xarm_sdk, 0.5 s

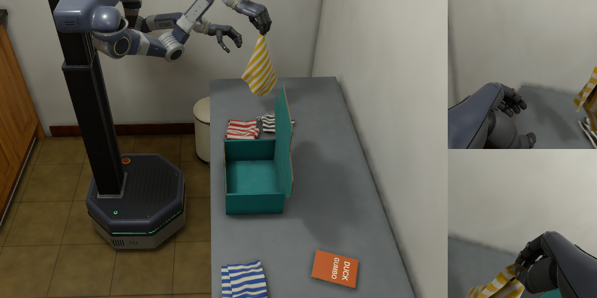R 622 -20 1163, 35 -14 -93, 86 -35 37, 0, tips 16 44 122, 21 58 125, 4 58 124, -13 55 122, -28 57 109. L 514 163 979, 47 -63 -62, -87 -42 -25, 43, tips 15 -18 124, 21 -76 125, 4 -76 125, -12 -76 122, -27 -78 109. Base. Camera 455 -1609 2044, 1 72 -69, 100 -1 0
right.set_servo_cartesian([621.8, -20.1, 1162.6, 158.0, 0.1, 67.9])
right.set_gripper_position(0)
right.move_thumb(15.8, 43.7, 121.6)
right.move_index(21.4, 58.4, 124.6)
right.move_middle(3.8, 57.6, 123.9)
right.move_ring(-12.6, 54.7, 121.8)
right.move_little(-27.9, 57.0, 109.2)
left.set_servo_cartesian([514.4, 162.7, 978.7, -158.3, -48.3, -80.9])
left.set_gripper_position(377)
left.move_thumb(15.0, -18.2, 124.5)
left.move_index(21.0, -75.7, 125.4)
left.move_middle(4.1, -75.9, 125.2)
left.move_ring(-12.5, -76.3, 121.6)
left.move_little(-27.1, -78.1, 109.5)
base.move(0.0, 0.0, 0.0)

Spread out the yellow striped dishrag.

right.set_servo_cartesian([618.7, -27.4, 1162.4, 158.1, 0.2, 61.6])
right.set_gripper_position(4)
right.move_thumb(16.1, 48.4, 119.4)
right.move_index(21.1, 53.7, 123.0)
right.move_middle(3.9, 56.2, 123.3)
right.move_ring(-12.6, 55.1, 121.8)
right.move_little(-27.8, 57.0, 109.2)
left.set_servo_cartesian([534.3, 110.2, 986.0, -162.9, -61.2, -65.9])
left.set_gripper_position(378)
left.move_thumb(15.0, -18.1, 124.6)
left.move_index(21.0, -75.8, 125.4)
left.move_middle(4.2, -75.9, 125.2)
left.move_ring(-12.5, -76.4, 121.6)
left.move_little(-27.0, -78.3, 109.4)
base.move(-0.2, 0.1, 0.0)
